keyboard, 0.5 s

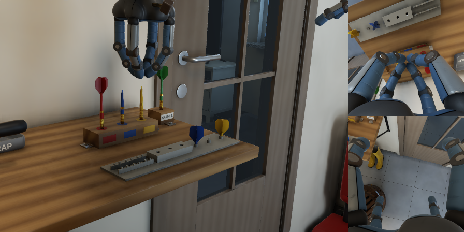R 445 113 1138, -51 77 38, 85 40 33, 195, tips 0 -110 179, 109 0 179, 0 109 179, -109 0 179. L -62 187 1000, -1 100 0, -31 0 -95, 10, tips 0 16 178, 14 0 177, 0 -14 177, -14 0 177. Base. Camera 363, 1 28 96, 100 -4 0

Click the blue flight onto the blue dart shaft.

L> d98 f53 s7 e21 z5 thumb 0 2 2 index 3 0 2 middle 0 -3 2 ring -4 0 2
